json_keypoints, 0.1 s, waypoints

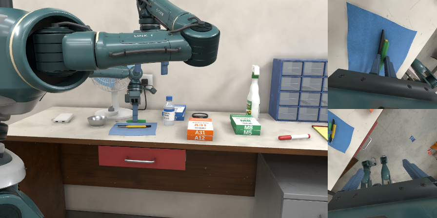R 380 -172 395, 0 0 -100, 0 -100 0, 110. L 559 116 145, -21 -23 -95, -66 -68 31, 13. Base. Camera -247 -827 469, 71 67 -22, 69 -72 1
{"right": {"points": [379.6, -171.5, 514.7, 379.7, -106.6, 394.6, 379.7, -236.6, 394.7]}, "left": {"points": [585.0, 143.3, 259.0, 548.5, 104.7, 150.2, 570.1, 127.1, 139.9]}, "base": [0.0, 0.0, 0.000]}

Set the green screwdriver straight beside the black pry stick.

{"right": {"points": [379.6, -171.6, 514.6, 379.7, -106.6, 394.5, 379.7, -236.6, 394.6]}, "left": {"points": [584.7, 142.1, 249.7, 549.7, 105.9, 139.9, 569.0, 125.9, 131.0]}, "base": [0.5, 0.2, 0.000]}
